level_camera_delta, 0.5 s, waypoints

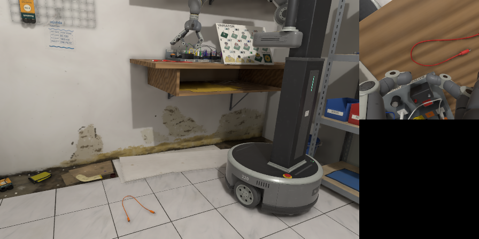R 72 -34 1680, -8 100 3, -99 -9 10, 27, tips 0 -26 157, 30 125 157, 0 24 160, -30 123 159. Base. Camera 928, 1 28 96, 100 -3 0

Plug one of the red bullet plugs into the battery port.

R440477495518520540496t500501500i500500499m500498501r500502498
